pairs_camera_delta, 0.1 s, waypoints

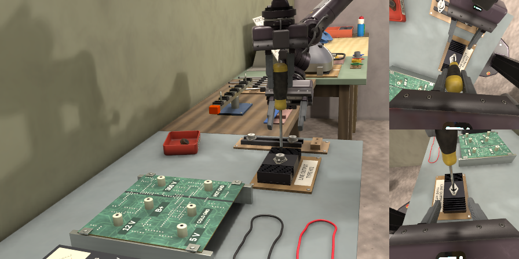R 215 -13 1013, -22 83 -52, -94 -3 35, 60. L 184 -102 919, 8 95 30, 99 -4 -11, 29. Base. Camera 397, -8 -95 -30

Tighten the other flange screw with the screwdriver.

R: position x=+0 y=+0 z=+0 rotation rx=+0.3 ry=+0.0 rz=-0.2 | L: position x=+0 y=+0 z=-1 rotation rx=-1.2 ry=-13.8 rz=-4.3 grip=-29 | base forward=+0 left=+0 turn_left=+0.0
